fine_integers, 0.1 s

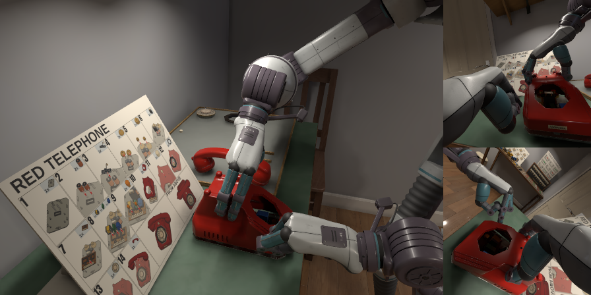R 690 -18 90, 17 -9 -98, 62 79 3, 89, tips 21 4 153, 30 113 155, 6 113 155. L 676 107 55, 40 -60 -70, -81 12 -57, 0, tips 29 -54 100, 26 -59 153, 8 -54 93. Base. Camera 924 523 503, -31 -84 -44, -94 34 1
69031,-1768,8990,9660,27885,-477,8878,2127,396,15346,3016,11279,15478,582,11348,15453,67610,10727,5475,16759,-23288,12142,0,2946,-5350,10016,2605,-5897,15333,836,-5397,9334,0,0,0

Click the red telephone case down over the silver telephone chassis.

69031,-1768,8490,9662,27887,-471,7400,2427,4823,14803,2899,8456,15349,577,9942,15351,67595,10723,5477,16758,-23288,12145,0,2960,-5507,10008,2552,-5984,15364,834,-5396,9324,16,-1,-1
